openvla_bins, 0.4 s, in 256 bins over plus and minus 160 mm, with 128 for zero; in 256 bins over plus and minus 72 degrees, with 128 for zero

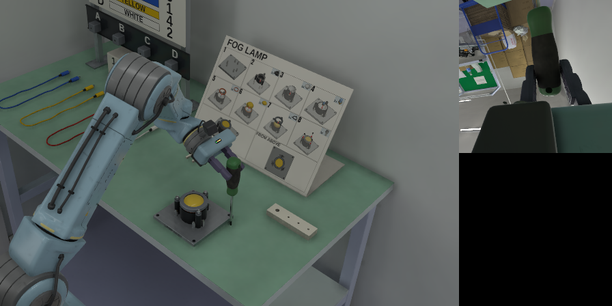R -4 46 1326, 66 72 -21, 66 -43 61, 33. Base. Camera 1807, 5 -80 -60

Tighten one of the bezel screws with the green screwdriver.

128 129 129 152 113 150 105 128 128 128
